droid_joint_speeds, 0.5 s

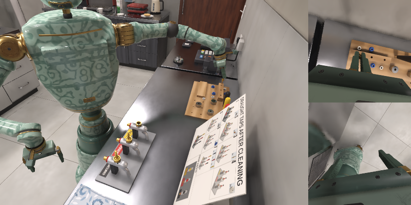R joints 18 46 -45 116 77 -110 84, 327 -249 822, 0 0 -100, 0 -100 0, 110. L joints 105 105 -111 63 108 -65 24, 250 819 1006, 28 29 -92, 73 -69 1, 7. Torso joints 390. Base. Camera 959 -31 1561, -71 35 -61, 43 90 2

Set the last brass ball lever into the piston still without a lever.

[0.00, 0.00, 0.00, 0.00, 0.00, 0.00, 0.00, 0.00, -0.03, 0.05, 0.13, 0.13, -0.05, -0.12, 0.07, 1.00, 0.000, 0.000, 0.000, 0.000]
